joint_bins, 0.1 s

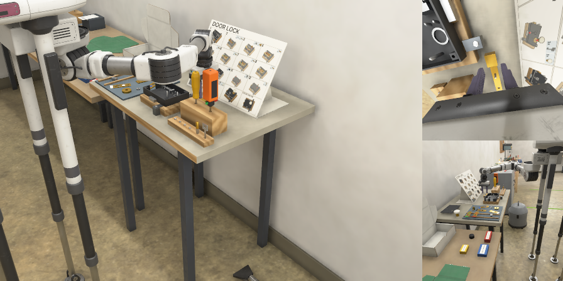R joints 69 96 -92 109 -85 86 -51, 702 -118 934, 0 -1 -100, 100 1 0, 36. Torso joints 660. Base. Camera -283 -1424 1691, 53 68 -51, 79 -62 0

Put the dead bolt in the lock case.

127 126 125 127 127 127 127 84 128 128 128 128
